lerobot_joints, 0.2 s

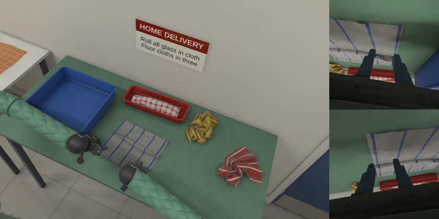R joints 68 56 -90 134 33 -76 77, 641 -170 923, 59 8 -80, -14 99 -1, 36. L joints 77 43 -99 131 33 -77 83, 649 64 922, 59 -13 -80, 22 97 1, 35. Torso joints 718. Camera 115 -472 2140, 58 24 -78, 47 -88 8
{"right_j1.pos": 68.3, "right_j2.pos": 55.6, "right_j3.pos": -89.8, "right_j4.pos": 134.2, "right_j5.pos": 32.7, "right_j6.pos": -75.8, "right_j7.pos": 76.8, "right_grip.pos": 33, "left_j1.pos": 76.6, "left_j2.pos": 43.2, "left_j3.pos": -98.6, "left_j4.pos": 130.6, "left_j5.pos": 33.3, "left_j6.pos": -76.8, "left_j7.pos": 83.0, "left_grip.pos": 32, "t1.pos": 717.5}

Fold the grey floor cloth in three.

{"right_j1.pos": 65.1, "right_j2.pos": 54.3, "right_j3.pos": -90.1, "right_j4.pos": 135.4, "right_j5.pos": 23.9, "right_j6.pos": -81.3, "right_j7.pos": 85.4, "right_grip.pos": 33, "left_j1.pos": 73.8, "left_j2.pos": 41.7, "left_j3.pos": -99.0, "left_j4.pos": 131.5, "left_j5.pos": 25.7, "left_j6.pos": -82.7, "left_j7.pos": 91.3, "left_grip.pos": 32, "t1.pos": 717.5}
